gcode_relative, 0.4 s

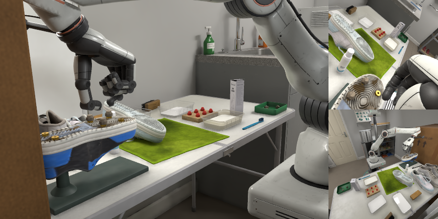R 439 403 893, 0 -4 -100, 10 -99 4, 9, tips 24 45 155, 25 88 157, 9 61 105, -14 57 94, -30 56 85. Base. Camera -164 844 1072, 66 -71 -24, -73 -68 -3

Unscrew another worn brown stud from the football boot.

G91 G1 X5.7 Y0.6 Z-19.7 A0.0 B0.0 C0.0 S8.8
